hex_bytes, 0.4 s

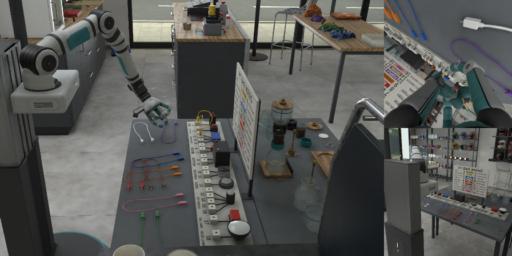R -129 926 1958, 60 72 -36, 53 -1 85, 38, tips 0 28 99, 19 -6 147, 16 21 108, -16 21 108, -20 -6 146. Base. Camera 1022, 1 44 90, 100 -2 0

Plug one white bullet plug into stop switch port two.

9DB6D7673965A1025CC1D800800800800800800800800800800800800800800800800800800
